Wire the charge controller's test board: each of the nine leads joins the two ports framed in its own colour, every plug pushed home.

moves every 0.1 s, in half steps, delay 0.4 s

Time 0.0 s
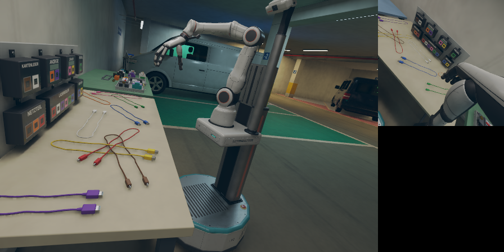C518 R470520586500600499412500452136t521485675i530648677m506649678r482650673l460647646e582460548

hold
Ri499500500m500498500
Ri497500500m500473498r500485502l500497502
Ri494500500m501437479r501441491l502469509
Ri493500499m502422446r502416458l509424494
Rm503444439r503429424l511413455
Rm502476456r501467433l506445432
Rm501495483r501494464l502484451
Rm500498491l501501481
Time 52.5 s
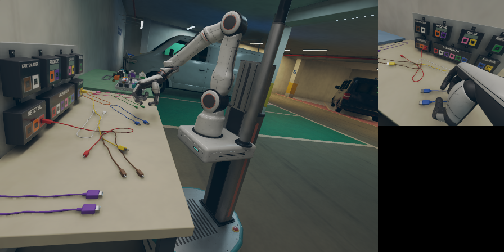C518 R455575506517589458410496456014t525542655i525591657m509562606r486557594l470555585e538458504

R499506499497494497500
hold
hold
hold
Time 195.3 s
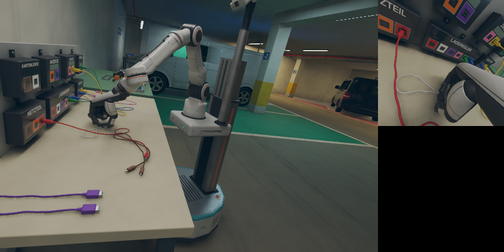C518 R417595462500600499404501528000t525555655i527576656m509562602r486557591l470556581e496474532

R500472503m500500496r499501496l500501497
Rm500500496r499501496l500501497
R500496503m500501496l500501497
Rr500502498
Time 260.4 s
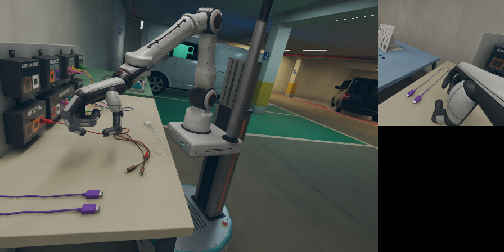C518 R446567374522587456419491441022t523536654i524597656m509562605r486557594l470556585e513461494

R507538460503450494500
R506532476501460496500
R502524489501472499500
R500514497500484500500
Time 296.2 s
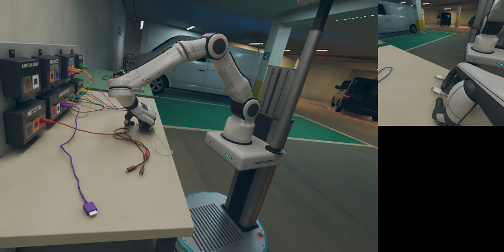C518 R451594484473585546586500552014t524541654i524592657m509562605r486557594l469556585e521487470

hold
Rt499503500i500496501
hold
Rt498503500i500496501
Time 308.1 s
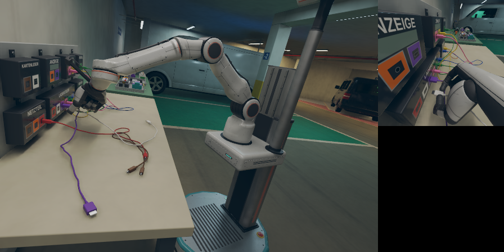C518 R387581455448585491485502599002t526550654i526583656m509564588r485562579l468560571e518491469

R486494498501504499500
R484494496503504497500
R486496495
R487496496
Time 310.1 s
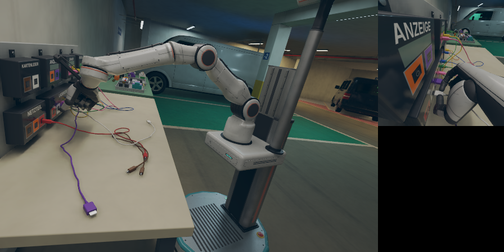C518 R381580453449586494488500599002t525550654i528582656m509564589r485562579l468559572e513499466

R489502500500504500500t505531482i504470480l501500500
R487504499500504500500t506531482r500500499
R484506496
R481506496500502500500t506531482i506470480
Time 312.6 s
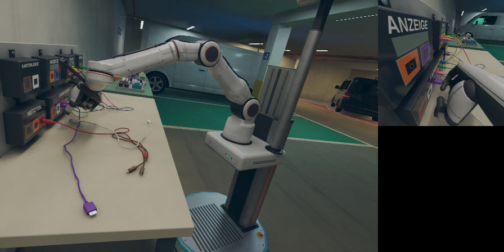C518 R384580454448585494481495598010t522545654i525589657m509563592r486561581l468558574e516495467

Rm499500502r500500503l500501504
Rm500500501r500500501
R504498501t500498500i499503500
R517496502m500500501
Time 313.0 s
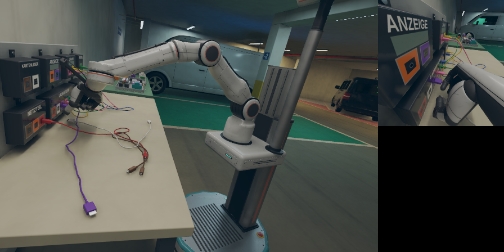C518 R384580454448585494481495598010t524544654i525589656m509562604r486557591l470555582e516495467

R528492502500502500500t500498500
R533492500497512500500
R531498499494524500500
R530502498494530500500
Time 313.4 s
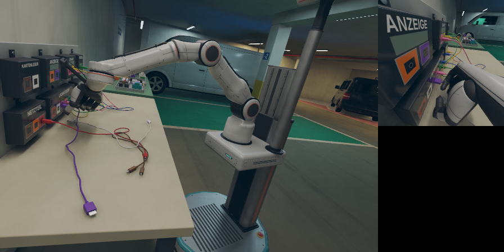C518 R385580454448585494481495598013t524543654i524591656m509562605r486557593l470556585e517493468

R527502498493528499500
R517502499496516499500
hold
R501498501500502500500
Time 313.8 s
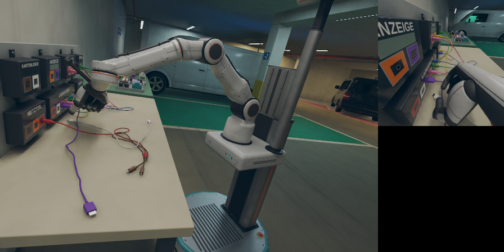C518 R392579454447585500496498600014t524542654i524592656m509562605r486557593l470556585e518493466

hold
hold
hold
hold
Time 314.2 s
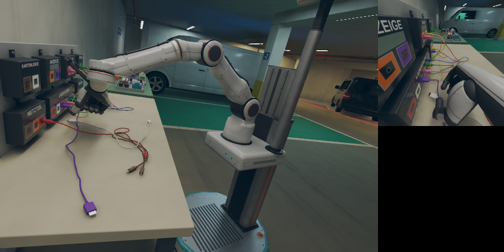C518 R393580454447585502504500600014t524542654i524592656m509562605r486557593l470556585e517494465

R518502501498500496500t500504500i500495500
R534506499500500492500
R541504497500500489500t500501500i500499500
R542506499500500489500t501506498i501495498m500500498r500501499l501500499
R542506499500500489500t500499500i500498500m500501500r500501500l501500500
R538506497500500489500t501502499i501496499
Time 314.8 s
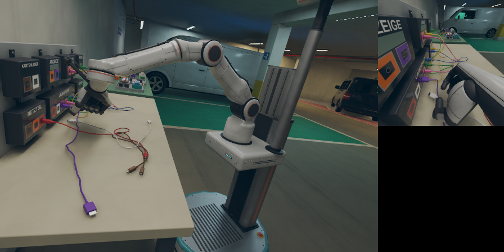C518 R395580454448586502504500600013t524542654i524591656m509562605r486557593l470556585e518494465

R523502499t501509497i502490496m500500497r500500497l500500497
R509500503t500501500i500498499m500500501r500499500l500499500
R503500503t499498502i499503502r500500501l500500501
hold
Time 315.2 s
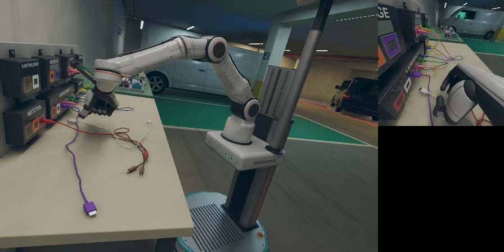C518 R404582453455589502504500600005t525548653i525587656m509562604r486557593l470556584e521490465

hold
Rt500499500
hold
hold
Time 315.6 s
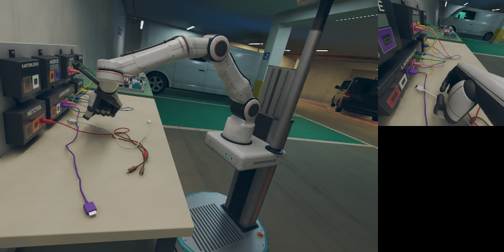C518 R407583453458591502504500600002t525549653i526584655m509562605r486557593l470555584e522489465

R482528508t500499500i500501500
R465554514
R472558512
R492540506
R501524501
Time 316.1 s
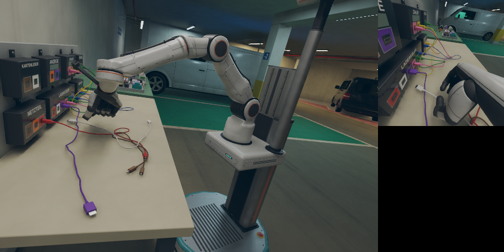C518 R407583453458591502504500600006t524547654i525587657m509562605r486557594l470556585e522489465

R503516500
R503508500
hold
Rt500504501i500496501
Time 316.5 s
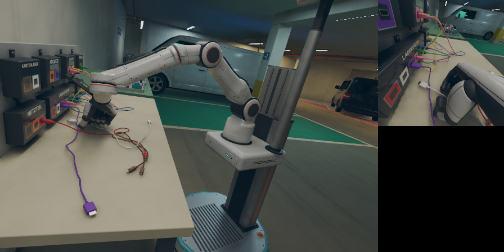C518 R402595455458591502504500600007t524546654i525587657m509562605r486557594l470556585e516496464

hold
Ri500496501
Rt499503500i500495500
hold
Rt499503500i500496500
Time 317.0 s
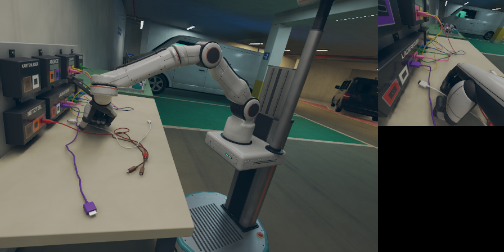C518 R402595454458591501504500600004t525548654i526585656m509562605r486557594l470556585e516496464

Rt499503501i500496501
Ri500496501
Rt499503501i501496501
Rt499504500i501495500
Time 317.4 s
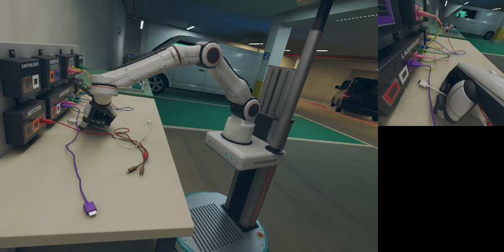C518 R402595454458591501504500600000t525551654i526580656m509562605r486557594l470556585e516496464

hold
Rt499504500i500495499
Rt499501499i500498499
Rt500504498i501495497m500500497r500500497l500500497
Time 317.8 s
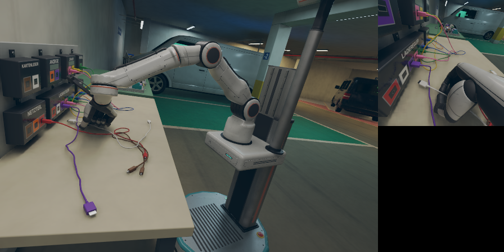C518 R402595454458591501504500600000t526554654i527576657m509562605r486557594l470556585e516496464

Rt500507497i501492496m500499495r500500496l501500496
Rt500508497i501492496r500500496l501501496
R503498503m500500495r500500496l501501496
R503482503m500500495r500500496l501501496
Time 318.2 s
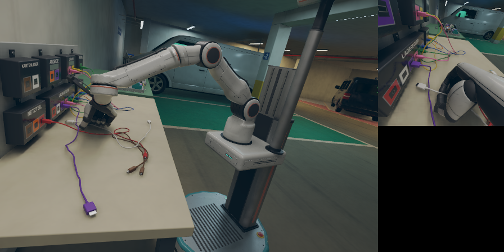C518 R402595454458591501504500600000t525554654i527575657m509562605r486557594l470556585e516496464

R501460501r500500496
R501438501t499505498i501495497m500500496r500501496l500501497
R516440509500498500500t499503499i501497498m500500496r499501496l500501497
R542456523500494500500m500501496l500501497
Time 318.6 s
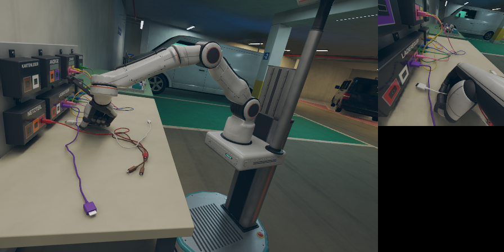C518 R402595455458591502504500600000t526554654i527574657m509562599r486557588l470557579e516496464

R556476531500492500500i501496498r499502498l500501498
R553494531500492500500t500504499i501495498m500502498r500502498
R546508527501494499500t500505498i501494497m500501498r500502498l500501499
R545512525501494499500t500506498m500501498r500502498l500501499
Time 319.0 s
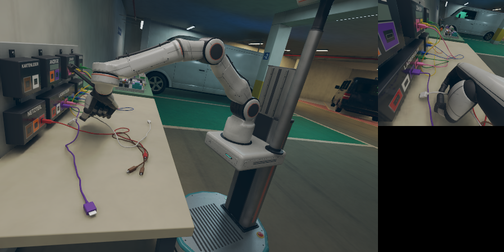C518 R405583456458591501502500600000t525554654i527575657m509562594r486558583l470558575e522487468

R545514525500494500500t500507497i501493496l500500499
R542518526500494500500i501492496l500500499
R540524524500494497500m500500499r499501499
R539524523500494497500
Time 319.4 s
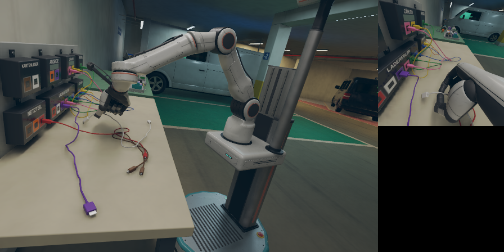C518 R416583462458591499496500600000t526554654i527575657m509563591r486560581l469559574e531478473

R540526521500494500500
R546532521500492500500t500507497
R537528516500494500500t499505497i501495496m500500501r500499501l501499501
R519512509t499497499i500505499m500497505r500500504l500500503
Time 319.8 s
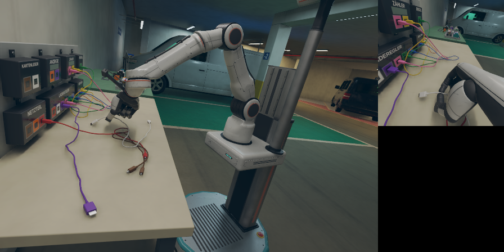C518 R425588467458591496491500600000t526555654i526575657m509564589r485561580l469559573e537473476

Rt499487501i498516500m500500508r501495508l502496507
Rt499484502i498519500m500499509r500498507l501498506
Rm500500507
Rt499494500i499506500m499500508r500500503l500500502
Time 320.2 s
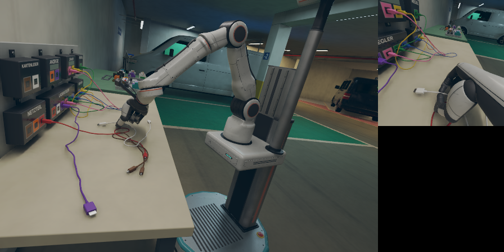C518 R433593470458590494487500599000t526555654i526575657m509564589r485561580l468559573e540471477

Rm499500506r500500503l500500502
Rt500500499r500500503l501500502
Rr500500503l501500502
Rr500500503l501500502
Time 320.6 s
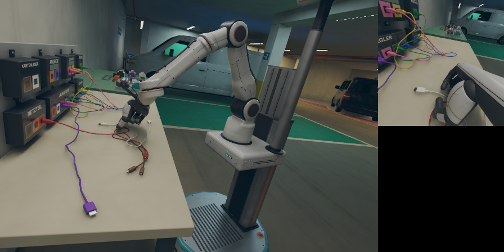C518 R433594471458591494487500599016t524540655i525593656m509562599r486558588l469556579e540471478

R499488499l500500502
R491470497r500499502l500499502
R478448488i500499500r500499501
R464434480t500503499i500497499m500500499r500500499l501500499
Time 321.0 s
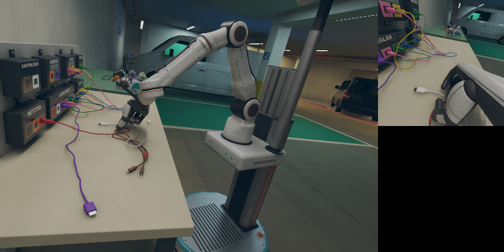C518 R433594471458591494487500599018t524539654i524595656m509562605r486558592l470556583e540471478

R465442478t500501500i500499500m500500501r500500499l501500500
R483474489t500503499i500497499m500500499r500500498l501500499
Rt500500501i500499501m500500501r500500501l500500501
R503500503t500501500i500498500r500500501
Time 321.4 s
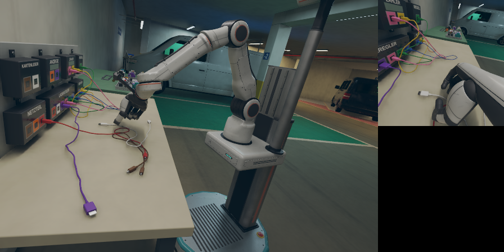C518 R429586469458591494487500599018t524539654i524594656m509562605r486557594l469555584e541470478

Rt501503499i501496498m500500497r500500497l500501498
Rt500500501i500499500m500501501r500500501l500500501
Rt500500501r500500501
hold
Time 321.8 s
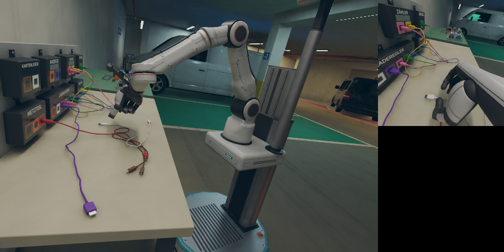C518 R426581466458591494487500599014t524541654i524593657m509561605r486557594l470556584e540471478

Rm500500501l501500500
hold
hold
R500488497499490510500
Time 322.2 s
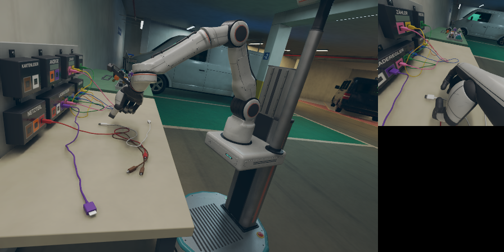C518 R426581466458591494487500599014t524542655i524592657m509562605r486557594l469556585e540471478

R500482494496482519500
R501494496496482516500
R503514497499484510500
R501516499497490506500
R503506500497496503500
hold
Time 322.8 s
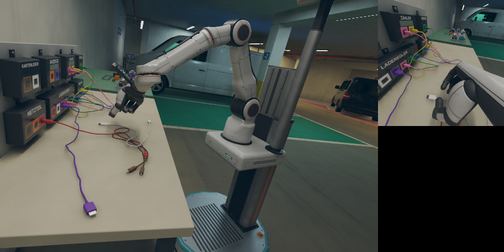C518 R425578465452587489478500598014t524542655i524592657m509562605r486557594l470556585e545468480

hold
hold
hold
hold
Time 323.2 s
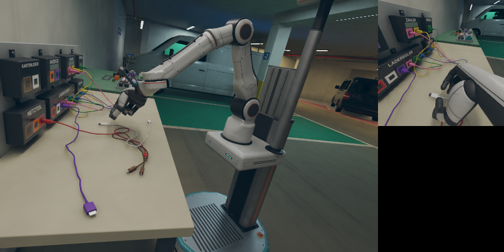C518 R425581465449585485472500596014t524542655i524592657m509562605r486557594l470556585e545467481

R479526508
R461550513
R465554514
R480538509
R494526503
R499524501
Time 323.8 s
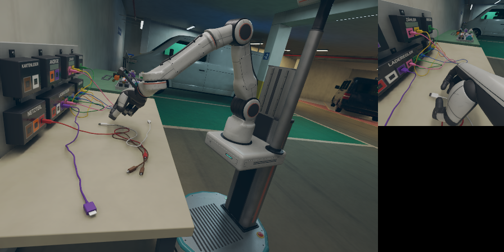C518 R422585465450585485472500596014t524542655i524592657m509562605r486557594l470556585e540470479

R501520501
R501516501
Rt500499500
R503512500t499502500i500498500
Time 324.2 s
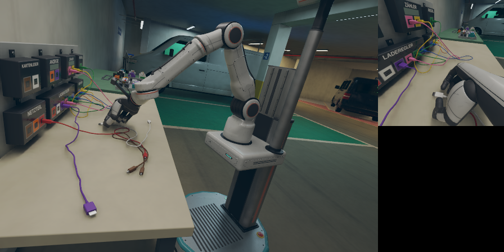C518 R418593467449585485472501596014t524542655i524592657m509562605r486557594l470556585e535473478

Rt499504501i500496501
Rt499504501
Ri500496501
Rt499503500i500496501
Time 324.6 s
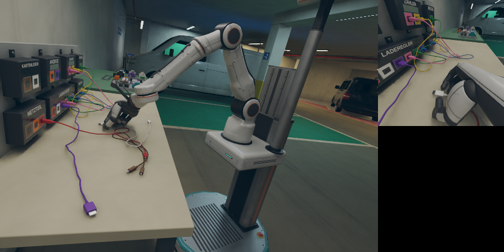C518 R418595467449585485472500596013t525542654i525591656m509562605r486557594l470556585e534474477

Ri500496501
Rt498503500i500496501
Rt498503500i500496501
Ri500496501
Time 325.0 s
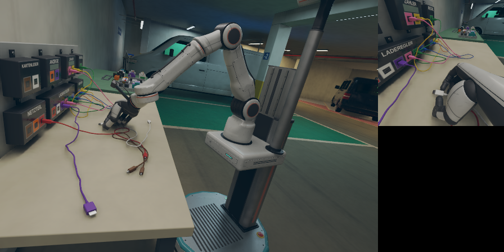C518 R418595466449585485472501596008t526545655i525587656m509562605r486557594l470556585e534474477

Rt499502499i500498499r500500499
Rt500509496i502492496m500500496r500500496l500500497
Rt501515493i503486492l501500496
Rt501517493i503484492m500500495r500500496
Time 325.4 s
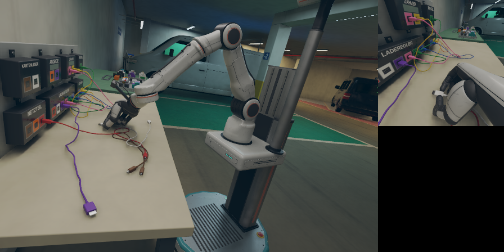C518 R418595466449585485472500596003t526548654i526583656m509562605r486557594l470556585e534474477

Rt500517493i502484492m500500495r500500496l501501496
Rr500500496
Rt501518493i503483492m500500496r500501496l501501497
R503510503t501518492m500500496r500501496l500501497
R503508503
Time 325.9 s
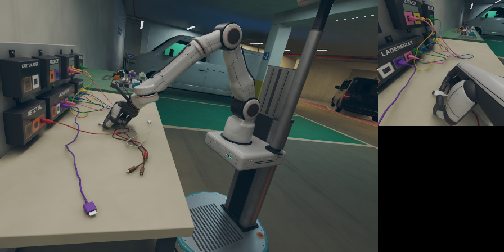C518 R418595466449585485472500596001t526549653i527582655m509562600r486557590l470556581e534474477

R499498501m500500496r499501496l500501497
R497484500i500483490m500500496r499501496l500501497
R497468500
R497456500501502501500t501513494i500487492m500501497r500502498l500501498
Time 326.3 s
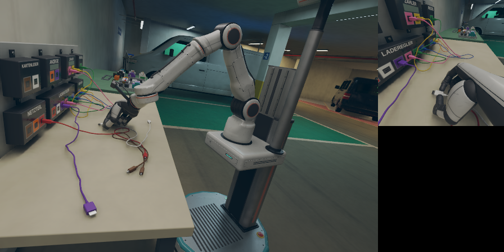C518 R418595466449585485472501596001t527550653i529582656m509562595r486558585l470557576e534474477

R486438495500504503500t501509496i502491495m500501497r500502498l500501498
R467424485500506506500t501507497i501493496m500502498
R450430478500506506500t501509496i502491495r499502499
R435448472500508503500t501511495i502489494
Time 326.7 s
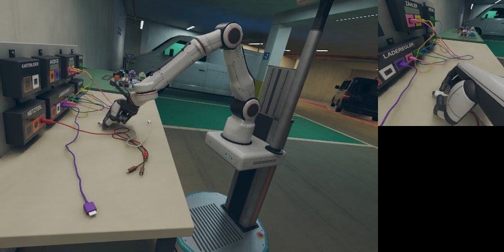C518 R417591466449585485472500596001t525549654i526582656m509562591r486558581l469559573e536473478

R428472471499508501500t502513494i503487493
R430496472499508499500t502514493i503485492m500500501l500500501
R433516475497508497500t502516492i503484491
R436526478497506497500t502517492i503483490
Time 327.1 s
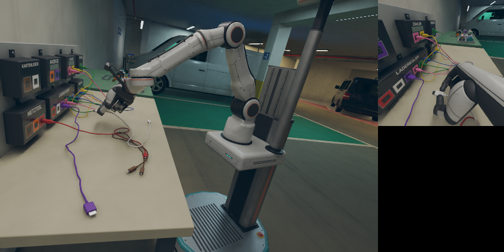C518 R408576462446583488477499597002t525549654i526582656m509564588r486561579l469560572e534475476

R453526486499504499500t502519492i504481490
R470516491
R484506496499502501500
R494502500t503517492i491485491l501500500
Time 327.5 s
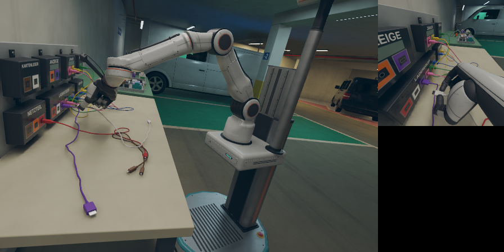C518 R394576457447584490482501598002t526549654i526582656m509564589r485561579l468560572e524483472

R499500501t506514493i490490494m500500499l501500499
Rt507509495i492493495r500501498
Ri500492495r500500499
Ri500493496
